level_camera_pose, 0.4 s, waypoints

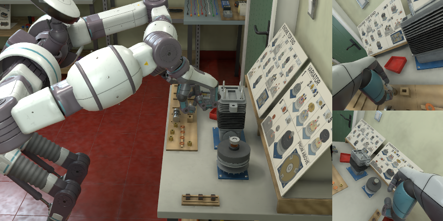R 90 611 1065, 0 100 0, 96 0 29, 8, tips 24 37 133, 27 79 135, 8 54 93. L 90 838 1533, 9 99 5, -89 10 -45, 11, tips 21 -36 153, 23 -80 155, 9 -54 93. Base. Camera 896, -1 49 87, 100 1 0
R523653516500600500596500529008t500500500i500500500m500500500 L523710633509599505411510455011t500500500i500500500m500500500 B500500500

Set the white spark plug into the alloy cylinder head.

Ri499499500m501500500 L522710633509599505411510455011t499500500i499500500
